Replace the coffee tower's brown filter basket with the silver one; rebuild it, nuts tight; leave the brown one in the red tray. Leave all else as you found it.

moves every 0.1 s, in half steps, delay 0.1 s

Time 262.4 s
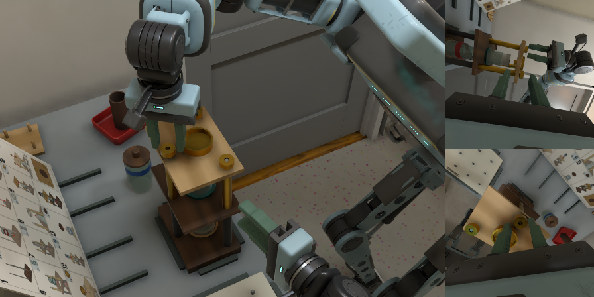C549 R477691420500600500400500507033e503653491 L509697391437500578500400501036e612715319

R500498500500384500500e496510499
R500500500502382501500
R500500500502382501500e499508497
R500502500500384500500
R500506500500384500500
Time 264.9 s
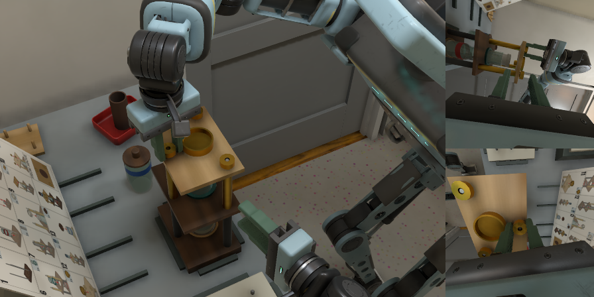C549 R477696419500600500409500459025e502654492 L509697391437500578500400501036e612715319

R501500503500606500500
R501500503500608500500
R501500503501612498500
R501500503499616497500e508484503
R501500503500616500500
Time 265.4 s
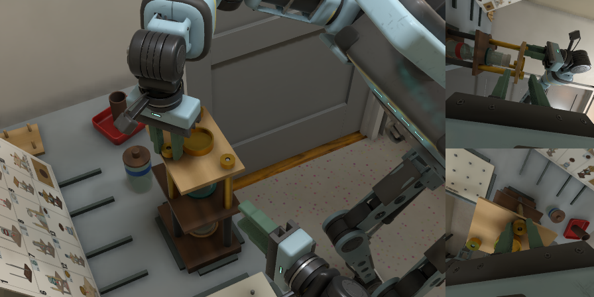C549 R477696419500600500420500559025e503651492 L509697391437500578500400501036e612715319

R503500503500616500500
R502500501501616498500e511484499
R502500501501618498500
R502500501500616500500
R504500499500580500500e509486499
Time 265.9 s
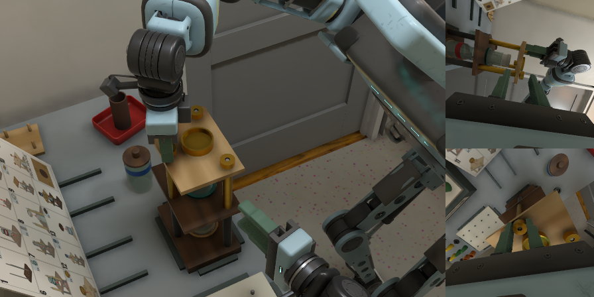C549 R477696420500600500507500600025e505648492 L509697391437500578500400501036e612715319

R504498499500534500500
hold
hold
R502500501500448500510
R502498501500400500509e490514503
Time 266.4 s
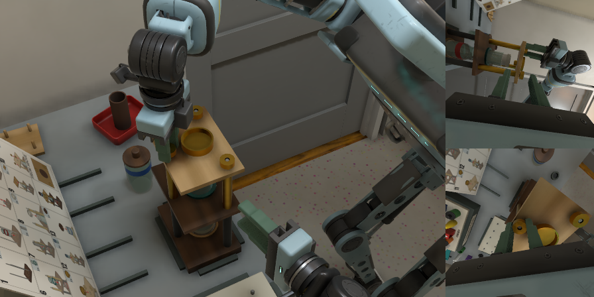C549 R477696420499600500518500598028e506647492 L509697391437500578500400501036e612715319

R500494500500384500500
R500490500500382500500e494512500
R500486500500382500500e497506497
R500484500502382501500e497508495
R500488500502384501500e495512496
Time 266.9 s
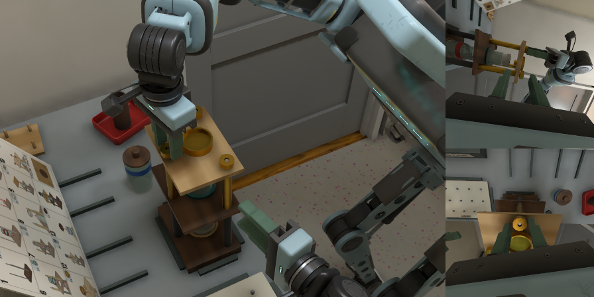C549 R477693420500600500419500559033e504650492 L509697391437500578500400501036e612715319

R500494500500384500500e494514500
R500498500500384500500
R500500500500382500500e494514498
R500498500500382500500
R500500500499384502500e494510498
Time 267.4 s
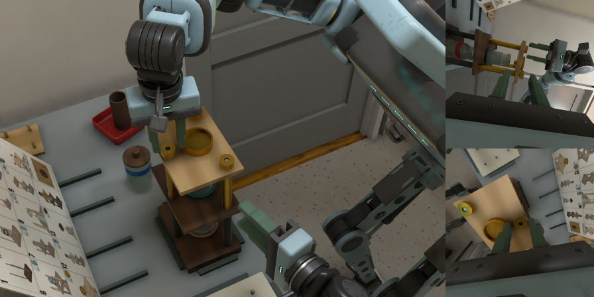C549 R477692420500600500407500464033e503653491 L509697391437500578500400501036e612715319

R500500500499384502500
R500500500502384501500
R500508500502382501500e494514498
R500512500500382500500e495510503
R500516500500384500500e493514502
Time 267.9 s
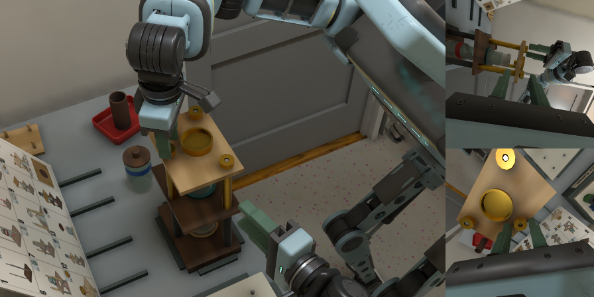C549 R477693420500600500503500400033e501657491 L509697391437500578501400501036e612715319

R500518500500384500500e492518504
R500512500500384500500e494516504
R500506500500390500486e497512503
R500502500500432500500
R500500500500478500500
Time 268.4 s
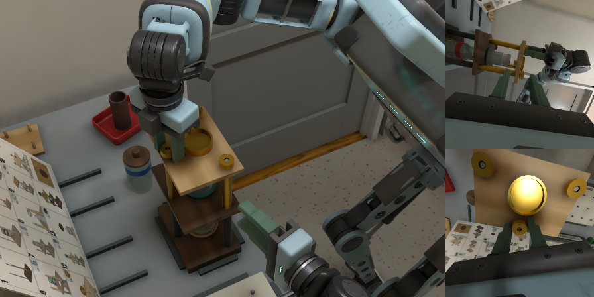C549 R477696420500600500583500445026e499661491 L509697391437500578500400501036e612715319

hold
R500500500500508500500
R500500500500550500500
R500500500500594500490
R500500500500612500500e504488501
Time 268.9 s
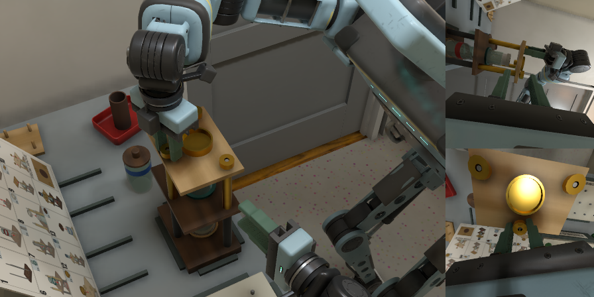C549 R477696420500600500567500426026e499661491 L509697391437500578500400501036e612715319

R500500500500616500500
R499500502500618500500e504488506
R499500502500618500500
R499500502500616500500e506486506
R499500504500616500500
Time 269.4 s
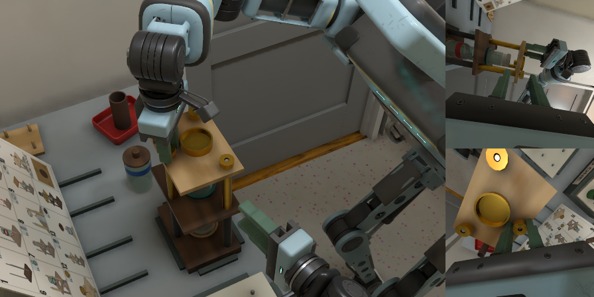C549 R477696419500600500454500411026e501657491 L509697391437500578500400501036e612715319

R499500504500618500500
R501500504500618500500e504488506
R501500504500618500500
R501500504500618500500e507484504
R501502504500618500500
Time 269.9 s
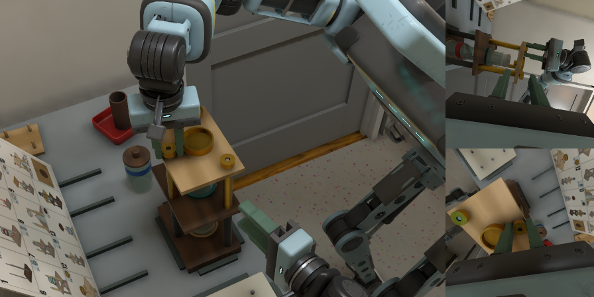C549 R477696419500600500400500503026e502654492 L509697391437500578500400501036e612715319

R501502504501616498500e508484503
R501502504501616498500
R503502505501616498500
R503502503501618498500e509484499
R503502503501618498500
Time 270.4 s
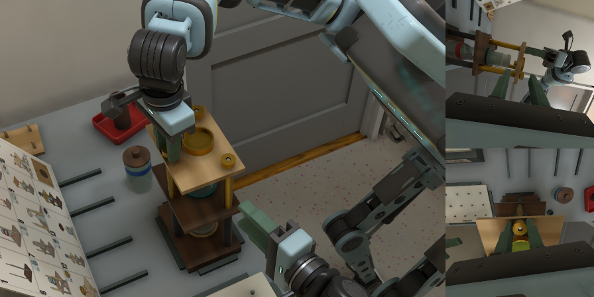C549 R477696420499600500459500591026e504649492 L509697391437500578500400501036e612715319

R504502501499616497500e509482499
R504502501499608497500
R504502499501568498500
hold
hold
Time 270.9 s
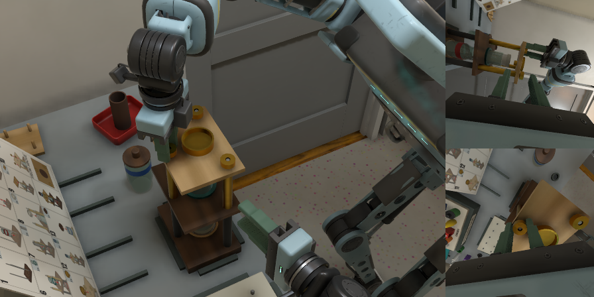C549 R477696420499600500532500595026e506647492 L509697391437500578500400501036e612715319

hold
R500500500500500500500
hold
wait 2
R500500500500500500500
hold
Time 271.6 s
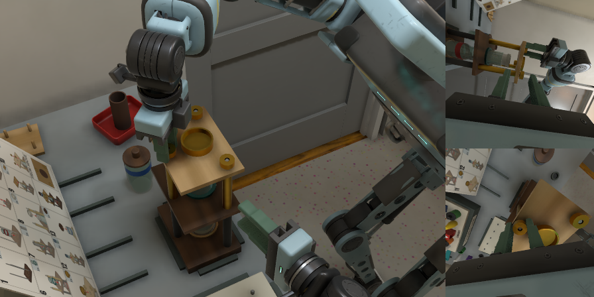C549 R476696420500600500533500594026e506647492 L509697391437500578500400501036e612715319

hold
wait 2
R504500501500450500510e487520506
R506500500500402500507
R504496501500386500500
R503490499500384500500e496512501
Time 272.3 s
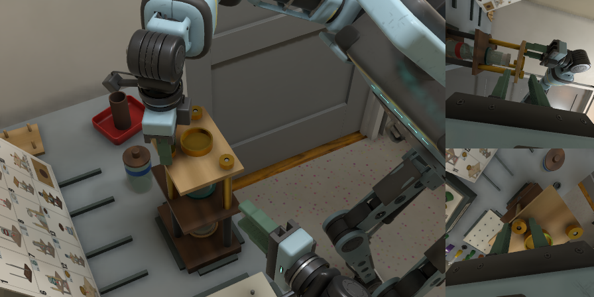C549 R477696420500600500487500599036e503651492 L509697391437500578500400501036e612715319

R500486500500388500500e499506497
R500484500500394500500e503498497
R500488500500394500500e501498496
R500490500499388502500e497504497
R500496500499386502500e494510498
